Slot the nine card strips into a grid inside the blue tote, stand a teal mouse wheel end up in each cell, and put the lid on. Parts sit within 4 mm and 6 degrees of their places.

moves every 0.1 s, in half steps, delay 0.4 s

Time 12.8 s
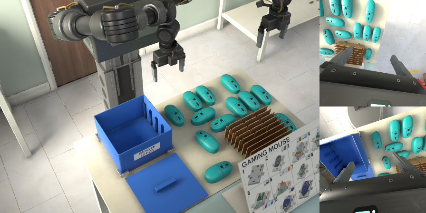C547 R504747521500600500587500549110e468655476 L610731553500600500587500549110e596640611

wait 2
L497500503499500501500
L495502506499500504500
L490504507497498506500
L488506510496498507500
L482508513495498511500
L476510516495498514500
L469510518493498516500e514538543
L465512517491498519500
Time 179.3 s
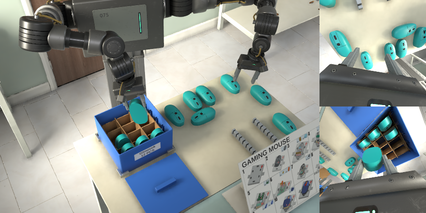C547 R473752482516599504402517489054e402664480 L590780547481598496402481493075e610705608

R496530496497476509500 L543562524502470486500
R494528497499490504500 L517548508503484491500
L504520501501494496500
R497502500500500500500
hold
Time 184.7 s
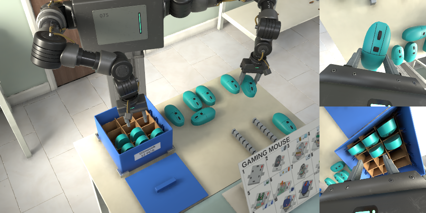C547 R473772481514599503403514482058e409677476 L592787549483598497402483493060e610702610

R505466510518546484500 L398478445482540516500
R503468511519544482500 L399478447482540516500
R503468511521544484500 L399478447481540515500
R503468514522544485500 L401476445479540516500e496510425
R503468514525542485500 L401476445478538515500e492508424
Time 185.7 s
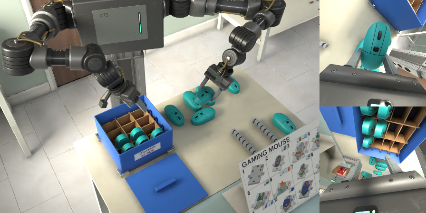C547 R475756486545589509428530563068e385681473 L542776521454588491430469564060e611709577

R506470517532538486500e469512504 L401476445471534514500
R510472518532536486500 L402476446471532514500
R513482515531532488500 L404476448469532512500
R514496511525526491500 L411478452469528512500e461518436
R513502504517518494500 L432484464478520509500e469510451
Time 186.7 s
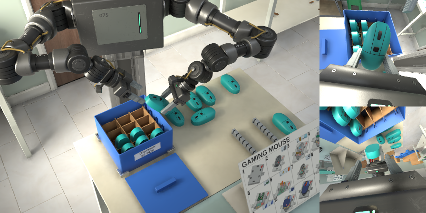C547 R479745492568572513481500598068e371690473 L496766496431571487480498598060e596719538

hold
R514522500
R531542505500498500500 L499498501
R544552509
R544546509
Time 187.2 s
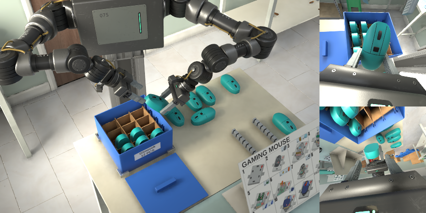C547 R479746493569571513482499598068e370691473 L495765495430570487481500598060e596720538

R530532506
R513514501500500500460
R503504500500500500460
R499500501500500500460
R499500501500500500460
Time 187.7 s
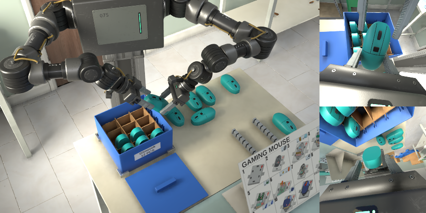C547 R488755494569571514481499598068e379698471 L495765495430570487481500598060e595720538

R500498500500500500490
R500498500500500500490
R500498500500500500490 L500500500500500500519
hold
hold
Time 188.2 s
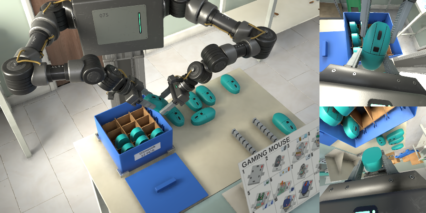C547 R489757494568571514480499598055e381699470 L495765495430571487481500598060e595720538

hold
R496496499 L501498501
R481478496 L510490504
R469460493497498500500 L521480506
R474464492482484505500 L536474512
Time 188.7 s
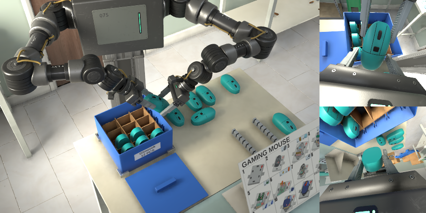C547 R489756494568572514480499598055e381699470 L495765495430570487481500598079e595720538

R489480495468468511500e523442505 L549476518500500497500
R503494497461456515500e545438504 L560492526504498490500
R508498497460454517500 L566510532509494484500
R507500496461452518500 L563526535513490477500
R503498494464452515500 L558534535513490474500
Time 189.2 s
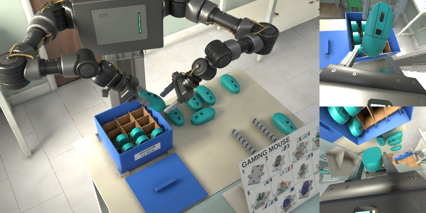C547 R484751493566574514473506596055e377694471 L500761497431571487481500598079e598717541

R501498496467450515500 L555536535512490473500
R503500497468450517500 L556536536512490473486
R507502498471448519500e561450519 L558536538512488473500
R508502497472448518500 L559536536512488473500
R507502496474446519500 L559536536512488473500e503478503
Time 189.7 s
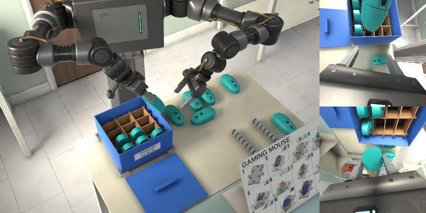C547 R485750492551585511438527574055e390680473 L515765504442581489475496597079e603712550

R504504496477446519500 L558536535510488471500e503468500
R501506496479444519500 L556536536509488473500e504464501
R500508497482444519500 L556538536509488473500e500470497
R500508497484444520500 L553540534509488473500e495472487
R499514499485442522500 L551548531508488471500e489480476
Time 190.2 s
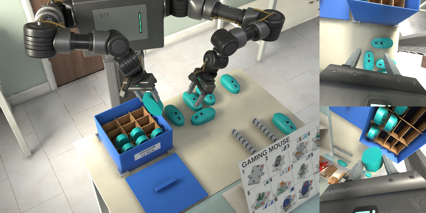C547 R487751491530595507407528525055e404669478 L531775514465594493463493592065e605709552

R497510497488442522500 L542552526506488473500e483486465
R496510499491444519500 L533552520505488474500e480488457
R497520497493458516500 L519546512504492481500e479502458
R497532500496472510500 L510538507e485514472
R500524500499486504500 L504522501501498496500
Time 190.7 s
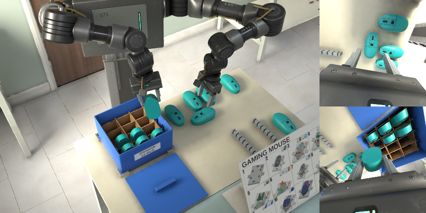C547 R487754490510599503404511473055e419662485 L544786523489599498451497587065e604702551

hold
L499500501500500500500
R499498501500500500500
hold
R499512501 L497506500
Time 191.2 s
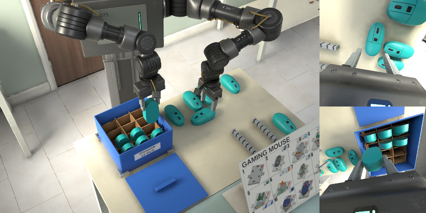C547 R486758490500600500415500448055e429661490 L548795525500600500447500585065e600702543

R499536501500500503500 L497516500
R497556503502500504500 L497528500500502500500
R497564503 L499536499500504500500
R499564504501500501500 L499540501
R499560501 L499540501
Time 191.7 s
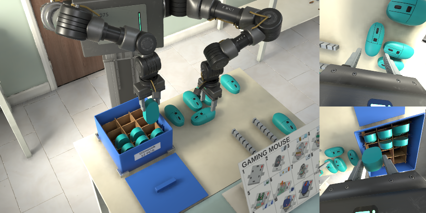C547 R486760490500600500415500448055e430662490 L548796525500600500447500585065e600703543

R500560497 L499538501
R501562496 L500536500
R503562497e511558488 L500532500
R501558499e504556487 L500526500
R500548500e504550490 L499522501
